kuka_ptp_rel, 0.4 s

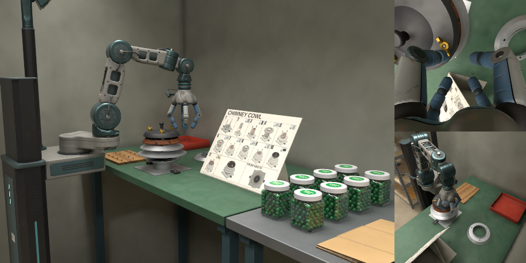R joints 63 -46 7 102 -1 72 15, 468 -247 191, 0 0 -100, 85 -52 -1, 56, tips 0 -40 158, 36 0 158, 0 36 158, -36 0 158. Torso joints 581. Base. Camera -610 -1707 437, 61 78 -15, 79 -62 -1

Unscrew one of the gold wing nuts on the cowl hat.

PTP_REL {A1 -2.33, A2 -2.21, A3 -2.97, A4 3.45, A5 0.01, A6 -0.51, A7 4.53}
GRIP(50.5)
SET_thumb({thumb_x 0.0, thumb_y 2.3, thumb_z -0.7})
SET_base({forward -0.1, left 0.0, turn_left -0.05})
